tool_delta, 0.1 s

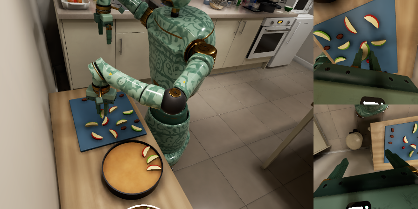R -207 433 987, 0 100 0, 51 0 -86, 110. L -153 616 631, 0 100 0, -100 0 10, 20. Base. Camera 704, 9 65 76, 99 -14 0

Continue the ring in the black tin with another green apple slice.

R500500500500500500500 L529458501501500493498
